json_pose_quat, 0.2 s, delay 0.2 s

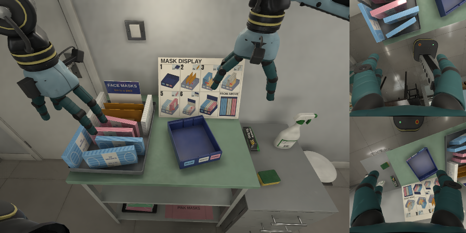R 518 -12 405, 0 0 -100, 0 100 0, 112, tips 19 -66 131, 19 66 131, -19 66 131, -19 -66 131. L 314 342 371, 0 0 -100, 0 -100 0, 112, tips 19 66 131, 19 -66 131, -19 -66 131, -19 66 131. Base. Head 19 45. Camera 131 31 652, 66 23 -71, 33 -94 0
{"right": {"position": [0.518, -0.012, 0.405], "rotation": [0.002, 0.000, -1.000, 0.002], "gripper": 0.112, "thumb": [0.019, -0.066, 0.131], "index": [0.019, 0.066, 0.131], "middle": [-0.019, 0.066, 0.131], "ring": [-0.019, -0.066, 0.131]}, "left": {"position": [0.314, 0.342, 0.371], "rotation": [0.001, 1.000, 0.000, -0.002], "gripper": 0.112, "thumb": [0.019, 0.066, 0.131], "index": [0.019, -0.066, 0.131], "middle": [-0.019, -0.066, 0.131], "ring": [-0.019, 0.066, 0.131]}, "base": [0.000, 0.000, 0.000], "head": [0.336, 0.789]}

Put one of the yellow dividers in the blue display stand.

{"right": {"position": [0.516, -0.013, 0.406]}, "left": {"position": [0.313, 0.340, 0.373]}, "base": [0.078, -0.018, -0.172]}
